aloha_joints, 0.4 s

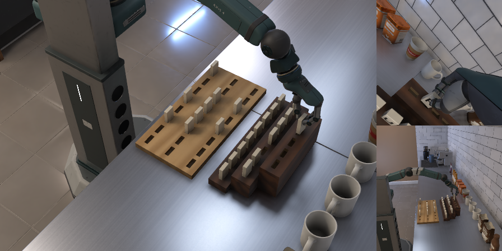R joints 97 63 44 36 -8, -23 -781 1018, -9 -1 -100, -1 -100 1, 7, tips 15 34 124, 23 57 125, 6 56 125. Torso joints 685. Base. Camera -960 -1090 2099, 52 39 -76, 58 -81 -2
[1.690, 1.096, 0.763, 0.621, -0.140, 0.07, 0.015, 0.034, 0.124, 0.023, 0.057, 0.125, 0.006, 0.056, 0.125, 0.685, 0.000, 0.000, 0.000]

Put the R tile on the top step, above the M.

[1.685, 1.153, 0.651, 0.714, -0.222, 0.00, 0.016, 0.050, 0.119, 0.022, 0.050, 0.123, 0.006, 0.047, 0.120, 0.685, 0.000, 0.000, 0.000]
